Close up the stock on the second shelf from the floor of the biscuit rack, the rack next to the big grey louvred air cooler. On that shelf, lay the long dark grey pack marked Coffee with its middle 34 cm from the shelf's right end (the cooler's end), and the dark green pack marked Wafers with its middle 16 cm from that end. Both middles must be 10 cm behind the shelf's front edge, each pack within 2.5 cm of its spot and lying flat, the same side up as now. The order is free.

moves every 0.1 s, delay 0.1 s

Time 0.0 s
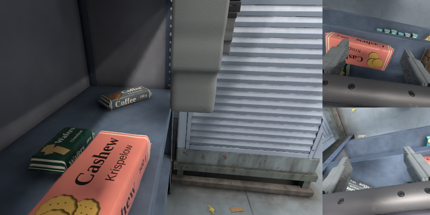C525 R533524378501600500488500401094e599463408 L505519296501600499489499401094e510473224

hold
R501508503500494501500
R504520507500484503500
R505531510500476504500e513534507
R503536512500471503500e510515502
R501540515501467501500e505508501
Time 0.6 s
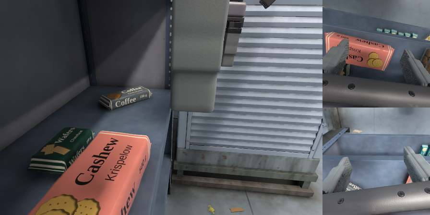C525 R534533381497600499514499401094e602473410 L505519296501600499489499401094e510473224

R498544519502463498500
R495543520503463496466
R491536519505466494500e486568501
R488529517507470493500e482569496
R483526518509471491500
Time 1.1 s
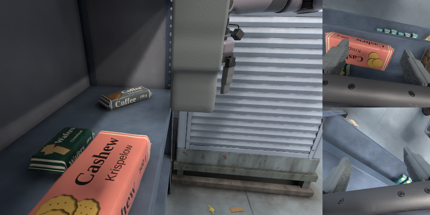C525 R531554390502600503570500428094e600491411 L505519296500600499489500401094e510473224

R476525522514468490500
R468521524518465491500
R462515525520465492500
R456507526522466494500
R450500526522466498500
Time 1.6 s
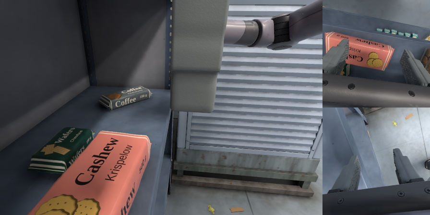C525 R516565402507594534598500481060e583515404 L505519296500600499489499401094e510473224

R446495525521465501500
R445491524519465503500
R446489522516467504500
R447489520512469505500
R454491518508475504500
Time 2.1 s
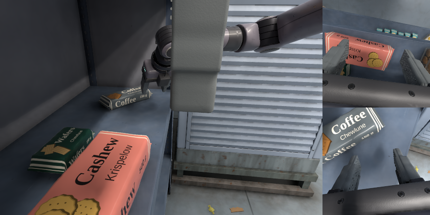C525 R485562414471576558589499546060e571516400 L505519296500600499489499401094e510473224

R461492517505480504500
R469495517503486503500
R476497518501492502500
R484499514
R492499507
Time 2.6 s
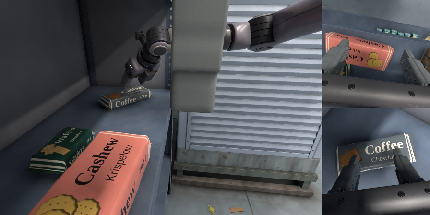C525 R469560422456572553577499564060e565515398 L505519296501600499489499401094e510473224

R498500502500500501500
hold
hold
R490508507500499500500
R481516512
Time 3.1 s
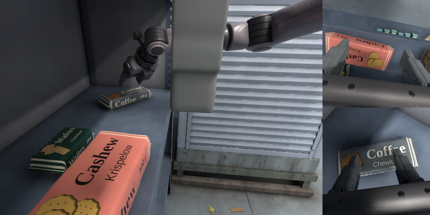C525 R469560423455572553577500564060e565515398 L505519296501600499489499401094e510473224

R484522509500499500500
R494520502500498500500
R501513491500495500500
R504505481500491500500
R507505470500487500500
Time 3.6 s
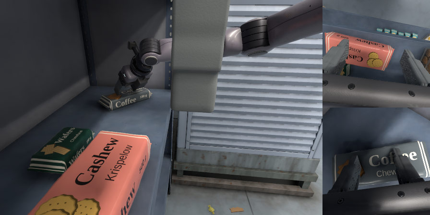C525 R464568424452572551573500568060e560518394 L505519296500600499489500401094e510473224

R509504464499484500500
R510504460499483499500
R510504458499482499500
R510504457499481499500
R510503456499481499500
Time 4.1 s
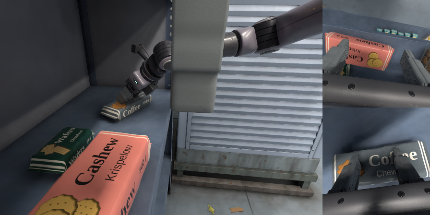C525 R468568406439571536550500586060e571517399 L505519296501600499489500401094e510473224

R509503456499482499500
R508504456499482499500
R506504459499484499500
R504504461499486499500
R502503469499489499500
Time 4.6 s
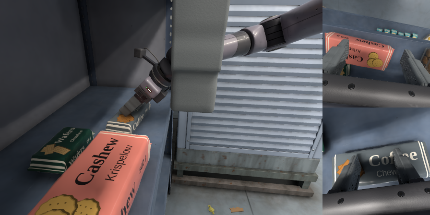C525 R472568385432571516523499597060e576516402 L505519296501600499489499401094e510473224

R501503477499491499500
R501503486
hold
hold
hold
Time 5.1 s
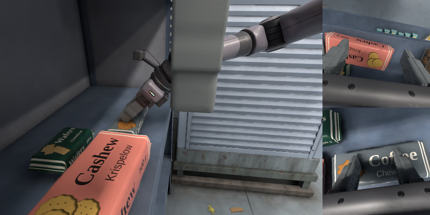C525 R473568378431571510513500599060e575516402 L505519296501600499489499401094e510473224

R501490497
R499477495499500499490
R490471488500502500492
R482477478500504500500
R475486468500506500500
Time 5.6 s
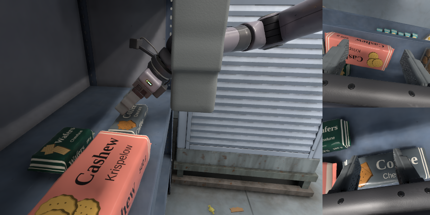C525 R471560374431572510515500599060e574514402 L505519296501600499489499401094e510473224

R471492464500507500500
R469495461500507500500
R469495461500508500500
R470495461500508500500
R470497464500507500500
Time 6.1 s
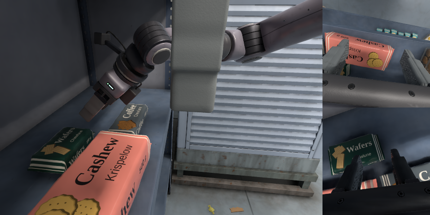C525 R454555352434572520529500596052e549521382 L505519296500600499489499401094e510473224

R473507474500505500500
R478517486500503500500
R487515496
R495506499500500501500
hold
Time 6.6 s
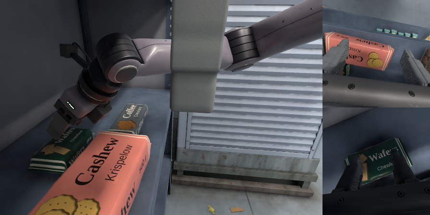C525 R445560345435572524534500594052e541522371 L505519296501600499489499401094e510473224

R501500500
R499501500
R493508500
R487515499500499500500
R490518499
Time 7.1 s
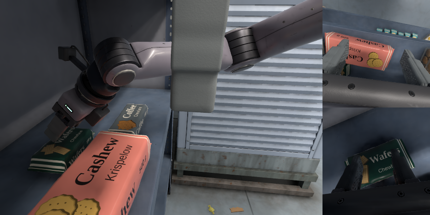C525 R443562345435572523533500594052e541523370 L505519296501600499489499401094e510473224

R497516501
R502511511
R504506522500501500500
R506504533500503499500
R508504540500503499500
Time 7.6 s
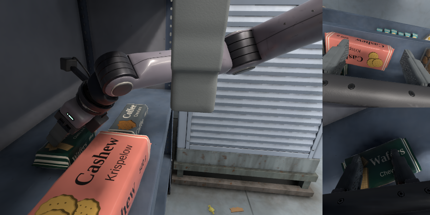C525 R442567349434571523533501594052e541524369 L505519296500600499489500401094e510473224

R509504545501503499500
R509504546501503499500
R509504547500503499500
R509504547500503499500
R510504546500503499500
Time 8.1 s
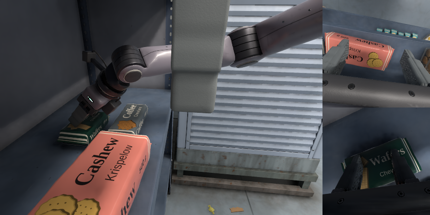C525 R445567371435572525537501593052e548522380 L505519296501600499489500401094e510473224

R510504545501504499500
R510504545501504499500
R510504544500504499500
R510504544500504499500
R511504543501504499500
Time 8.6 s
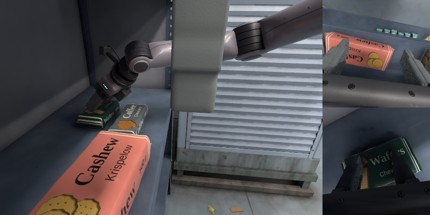C525 R449567394437572529543501590052e554519389 L505519296500600499489500401094e510473224

R512504543501504499500
R513504544500505499500
R514504543500505499500
R515504543500504499500
R517504542501503498500
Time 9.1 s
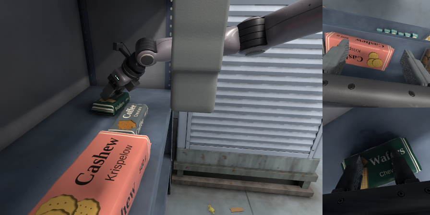C525 R453567413438571533548501587052e558517393 L505519296500600499489500401094e510473224

R519504541
R524504535500499499500
R529504527500496499500
R534504514500493499500
R537504502501490499500
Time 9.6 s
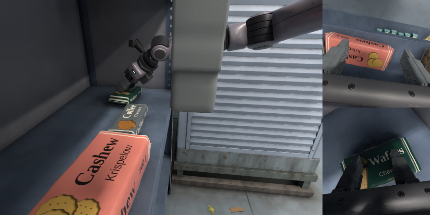C525 R464567430438571532546501589052e566514399 L505519296501600499489500401094e510473224

R534504491500490499500
R529504486500492498500
R521504484500495498500
R516504486500497498500
R509504491499498499500
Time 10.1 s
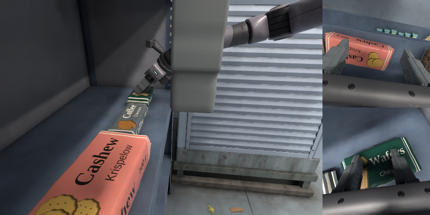C525 R478567425434571524534500594053e582509407 L505519296501600499489500401094e510473224

hold
hold
hold
R502491498
R504478498500500499540
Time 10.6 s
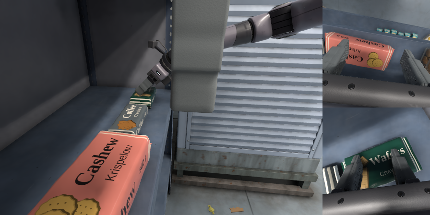C525 R479567424434571523533500594053e584508407 L505519296501600499489499401094e510473224

R510469495500499501540
R518470490501497502540
R527474485502496504540
R533477482502495506527
R536481480502495506500
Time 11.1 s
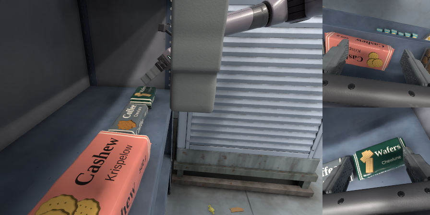C525 R488553419430568522529499596092e594497411 L505519296501600499489499401094e510473224

R537481478502494506500
R537481478501494507500
R536483479500494506500
R523490486
R508497495500499501500
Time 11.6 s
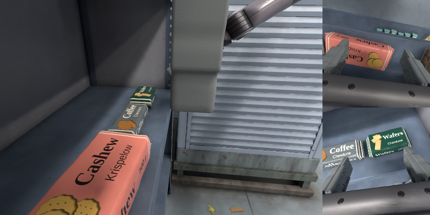C525 R507543409421559516520500598094e611475409 L505519296501600499489499401094e510473224

hold
hold
hold
R500500500
hold
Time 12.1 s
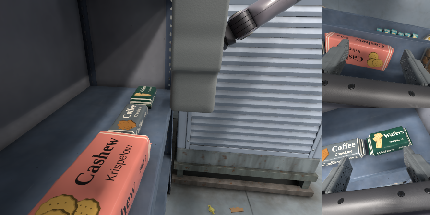C525 R508543408421559516520500598094e613473408 L505519296501600499489499401094e510473224

hold
hold
hold
hold
hold
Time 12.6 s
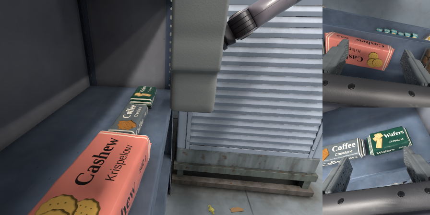C525 R508543408421559516520500598094e613473408 L505519296501600499489499401094e510473224

done
